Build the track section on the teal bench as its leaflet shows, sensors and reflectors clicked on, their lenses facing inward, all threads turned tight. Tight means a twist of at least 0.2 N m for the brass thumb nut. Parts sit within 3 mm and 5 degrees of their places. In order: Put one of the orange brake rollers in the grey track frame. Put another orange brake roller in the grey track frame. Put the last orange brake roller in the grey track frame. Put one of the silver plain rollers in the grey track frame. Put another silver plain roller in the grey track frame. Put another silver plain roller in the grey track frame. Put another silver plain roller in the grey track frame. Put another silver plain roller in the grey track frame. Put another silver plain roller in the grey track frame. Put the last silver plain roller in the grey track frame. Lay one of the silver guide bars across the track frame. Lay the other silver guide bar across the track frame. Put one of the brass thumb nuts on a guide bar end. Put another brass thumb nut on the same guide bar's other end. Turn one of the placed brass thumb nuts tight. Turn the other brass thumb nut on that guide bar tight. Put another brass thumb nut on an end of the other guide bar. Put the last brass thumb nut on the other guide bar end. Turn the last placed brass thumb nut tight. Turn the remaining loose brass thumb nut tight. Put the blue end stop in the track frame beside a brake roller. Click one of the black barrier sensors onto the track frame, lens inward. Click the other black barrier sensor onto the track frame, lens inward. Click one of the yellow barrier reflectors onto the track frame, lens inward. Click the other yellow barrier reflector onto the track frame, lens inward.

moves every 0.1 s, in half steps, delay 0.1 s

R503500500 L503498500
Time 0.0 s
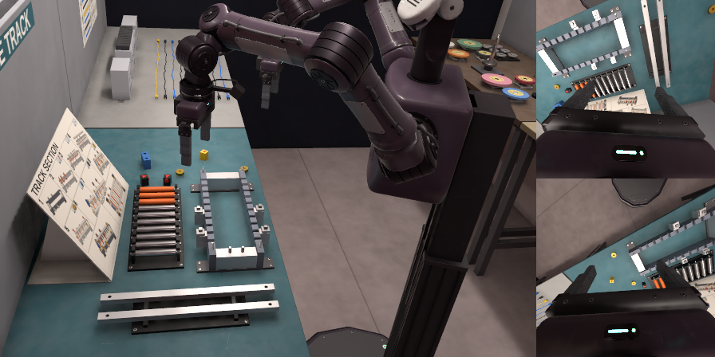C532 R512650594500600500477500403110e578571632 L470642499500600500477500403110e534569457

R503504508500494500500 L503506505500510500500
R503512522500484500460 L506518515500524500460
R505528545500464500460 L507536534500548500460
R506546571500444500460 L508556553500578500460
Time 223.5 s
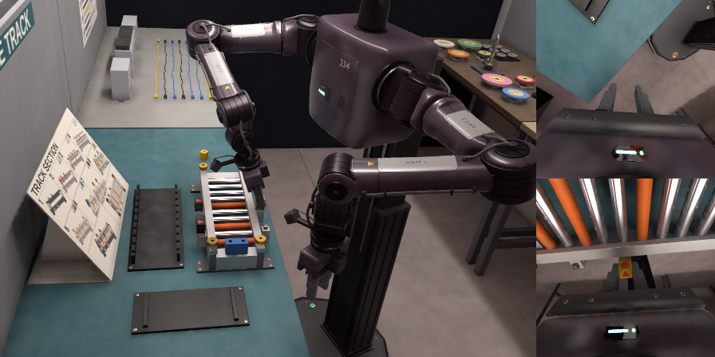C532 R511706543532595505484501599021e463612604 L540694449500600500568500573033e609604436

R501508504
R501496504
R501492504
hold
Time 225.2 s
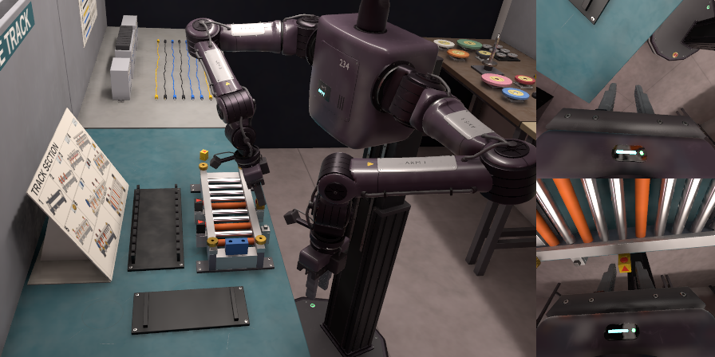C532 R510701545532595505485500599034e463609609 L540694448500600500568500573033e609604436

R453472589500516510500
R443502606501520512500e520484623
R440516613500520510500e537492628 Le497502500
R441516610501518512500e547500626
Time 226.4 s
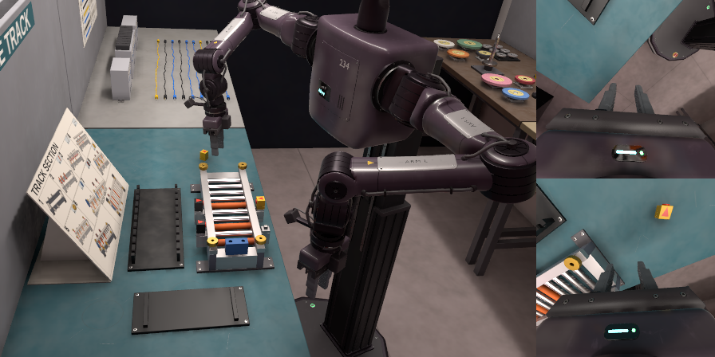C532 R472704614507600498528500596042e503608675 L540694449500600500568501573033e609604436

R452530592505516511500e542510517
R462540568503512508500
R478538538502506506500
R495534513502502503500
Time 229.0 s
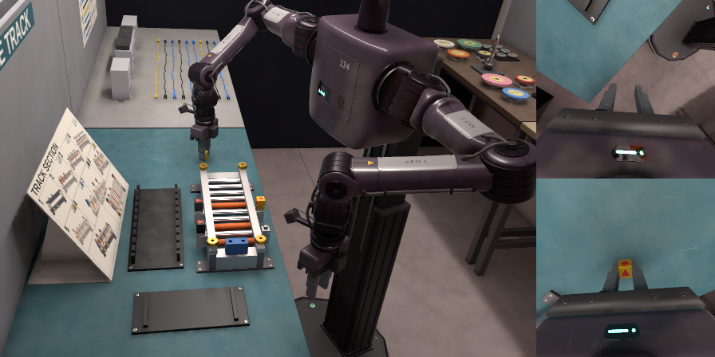C532 R462723632500600500540500592021e503609675 L540694449500600500568501573033e609605436

hold
R504486499
R507466495
R513442476500496500500
R525428448500492500500
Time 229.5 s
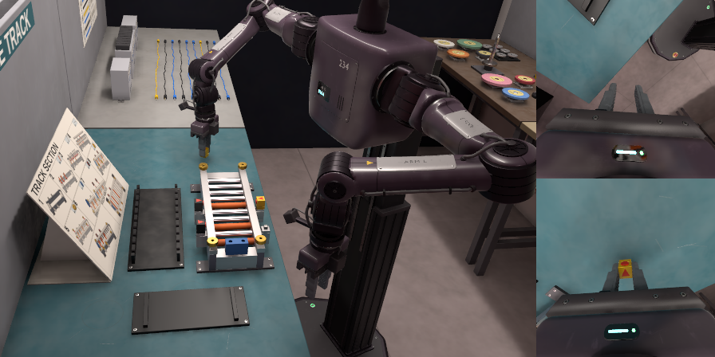C532 R463717630500600500539500592021e506609677 L540694449500600500568500573033e609605436

R540442421500488500500
R548464398500484500500
R552478390500484500500
R551480388500484500500
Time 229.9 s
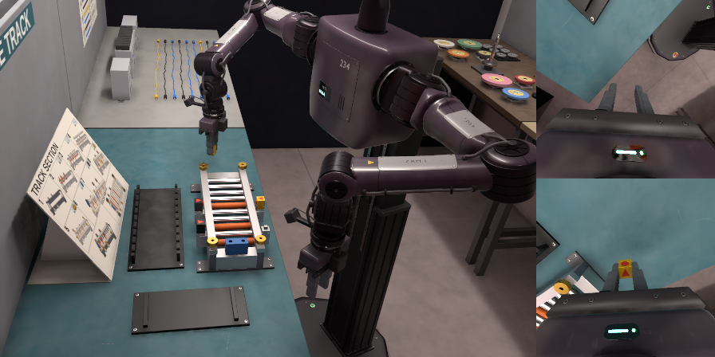C532 R472707609500600500529500596021e497608672 L540694449500600500568501574033e609605436

R552480390500484500500e407494426
R555478390499484498500e405488408
R555478390499484498500
R555480390500484500500
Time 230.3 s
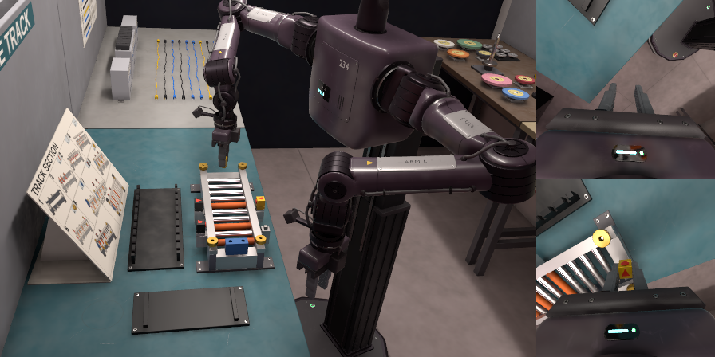C532 R483703584500600500517500599021e477607652 L540694449500600500568501573033e609604436

R552480390500484500500
R554480389499484498500e443476354 Le496502498
R554480389497484500500e460466347
R553478392498482501500e481460345
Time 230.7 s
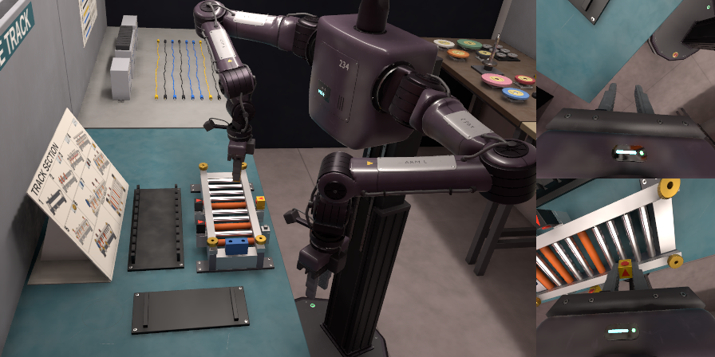C532 R493699563500600500506500600021e466605629 L540694449500600500568500573033e609605436

R553478392500482500500e497466353
R552480393500484500500e510484368
R553480392499484498500e524476375
R551482395497484500500e536470384
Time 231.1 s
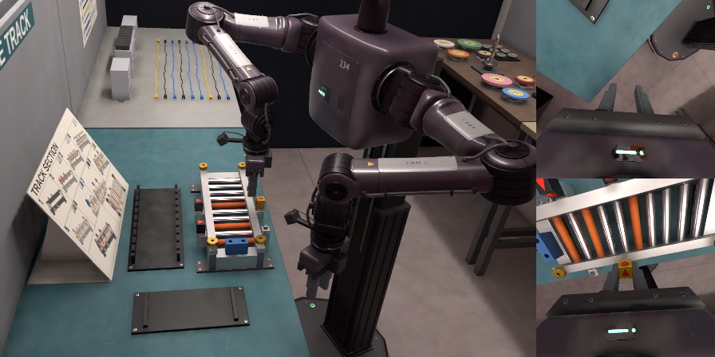C532 R506694535500600501492500600021e466596589 L540694448500600500568500574033e610605436

R543500411498486501500e537490403
R534518434500490500500
R519528465499494498500
R506528491
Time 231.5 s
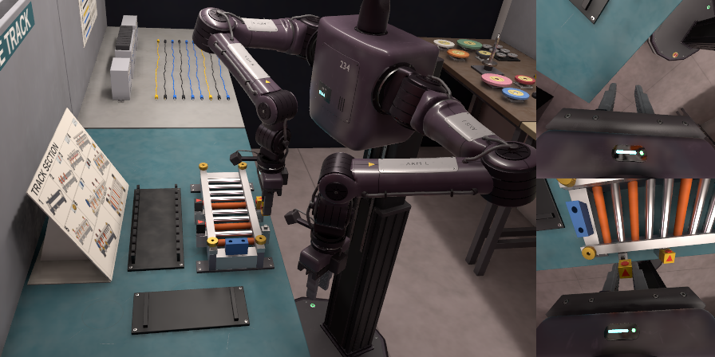C532 R514696520500600501484499599021e472596574 L540694448500600500568501574033e610605436

R500520503
R501508504498500501500
hold
hold
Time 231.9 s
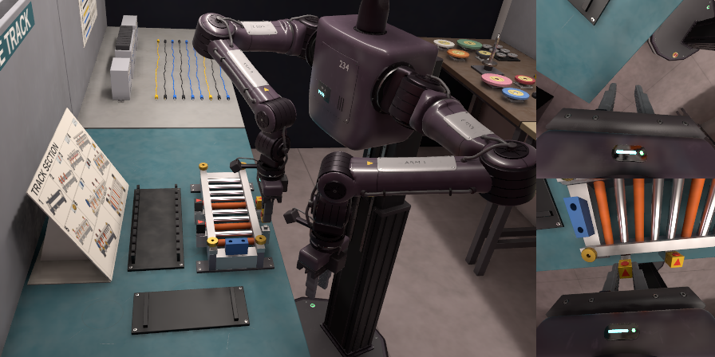C532 R514700519500600500484500599021e473599572 L540694449500600500568501573033e609605436

hold
hold
hold
hold
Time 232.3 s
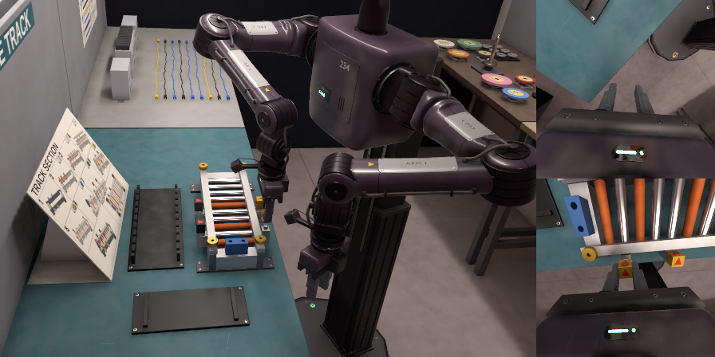C532 R514700519500600500484500599021e473599572 L540694448500600500568500574033e610605436

hold
R501500504
R499500506
hold
R501498504
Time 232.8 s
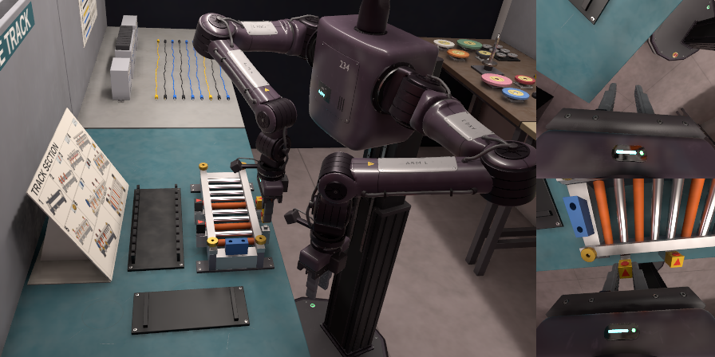C532 R513700520500600500484500599021e473599573 L540694449500600500568500573033e609605436

hold
hold
R504510502
R506522501
R504526502
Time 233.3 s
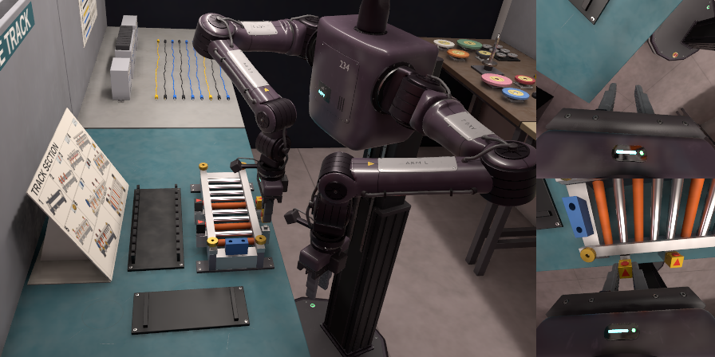C532 R514701520500600500484500599021e473599572 L540694449500600500568500573033e609605436

R502522503
R502514503
hold
hold
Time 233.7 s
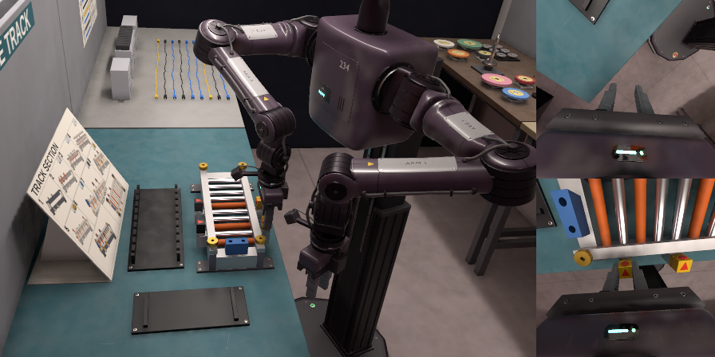C532 R514706520500600500484500599021e473603571 L540694448500600500568500573033e609605436

hold
R501512502
R501522502
R501508504
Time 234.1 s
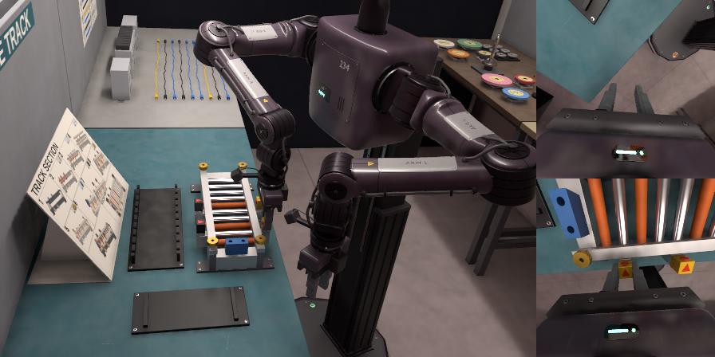C532 R514707520500600500484500599021e473603571 L540694449500600500568501573033e609605436

R502496503
R502492503
hold
hold
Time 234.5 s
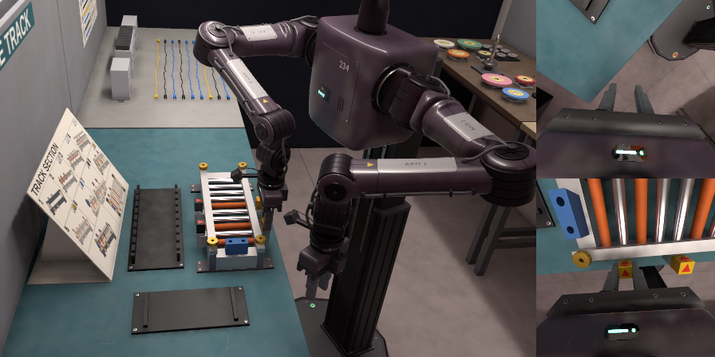C532 R514707520500600500484500599021e473603571 L540694448500600500568500573033e609605436

hold
R502492503500500500513
hold
hold
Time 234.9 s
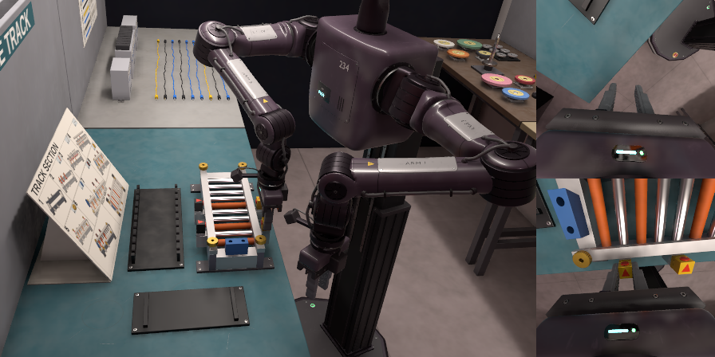C532 R514707520500600500484500599021e473603571 L540694448500600500568500573033e610605436

hold
hold
hold
R498498504
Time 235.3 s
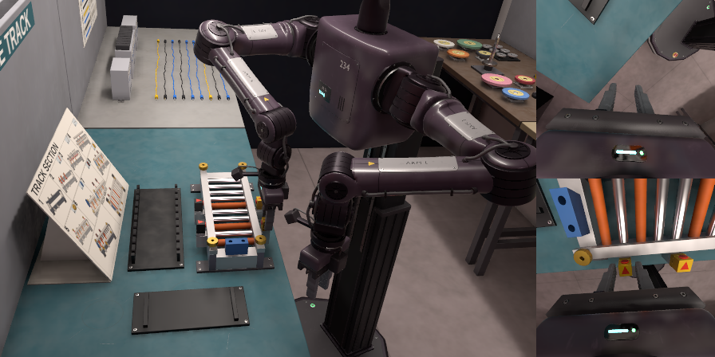C532 R514706520500600500484500599034e473603571 L540694449500600500568501574033e609605436

R498486504
R499468508
R493446525
R484432543e483452546
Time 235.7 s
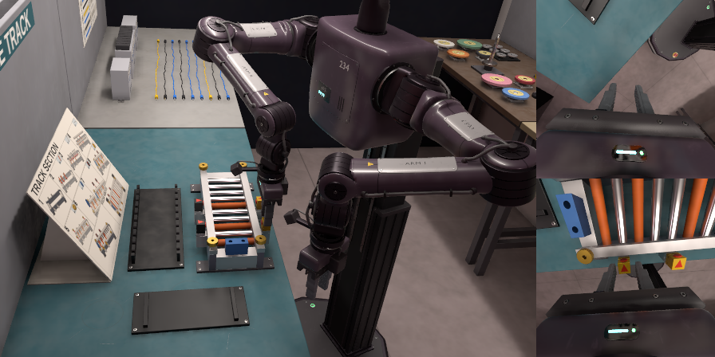C532 R514701521500600500484500599034e473601572 L540694448500600500568500573033e609605436

R473434558
R470442565
R478458552
R487474534e497470534
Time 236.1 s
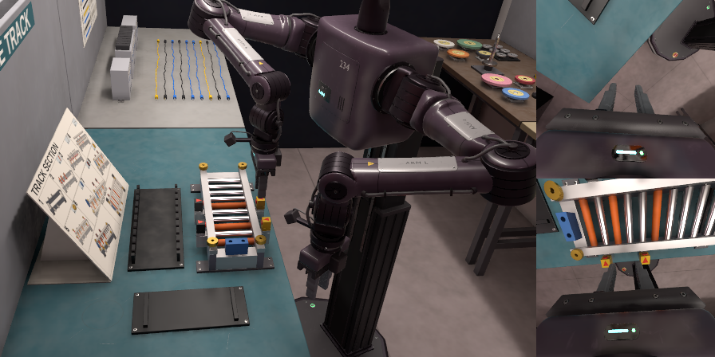C532 R508688533500600499484501599034e468591586 L540694449500600500568500573033e609605436

R496488515e502476510
R501496504
hold
hold
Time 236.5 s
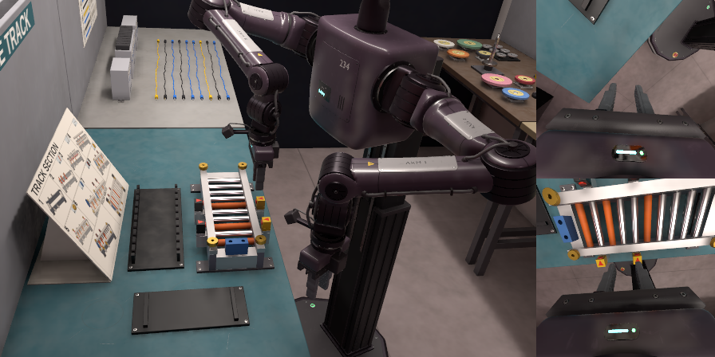C532 R507685535500600500484500599034e468587591 L540694448500600500568500573033e610604436

hold
hold
hold
hold
